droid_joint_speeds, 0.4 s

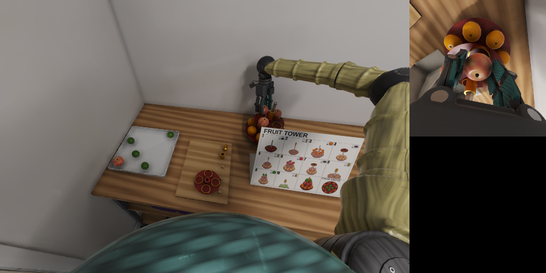R joints 96 54 67 78 97 88 -1, 788 -504 182, -24 -10 -97, 39 -92 -1, 52. Torso joints 776. Base. Head -13 50. Camera 127 -18 820, 63 -14 -76, -22 -98 0

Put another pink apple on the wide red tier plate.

[-0.01, -0.01, 0.00, -0.01, 0.00, -0.01, -0.01, 0.57, 0.000, 0.000, 0.000, 0.000, 0.00, 0.00]
